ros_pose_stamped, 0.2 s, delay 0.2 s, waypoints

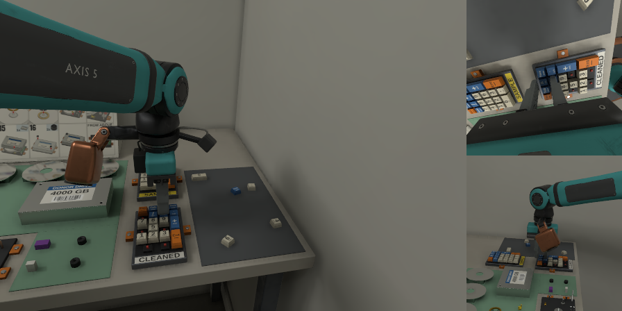R 560 178 36, 0 -1 -100, -64 -77 0, 24. Camera 255 -191 379, 74 51 -45, 60 -80 7
pose: {position: {x: 0.5605, y: 0.1778, z: 0.0364}, orientation: {x: 0.941, y: -0.337, z: 0.002, w: 0.003}}
gripper: {position: 0.0242}

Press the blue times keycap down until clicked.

pose: {position: {x: 0.5744, y: 0.1757, z: 0.0464}, orientation: {x: 0.921, y: -0.390, z: 0.001, w: 0.001}}
gripper: {position: 0.0245}
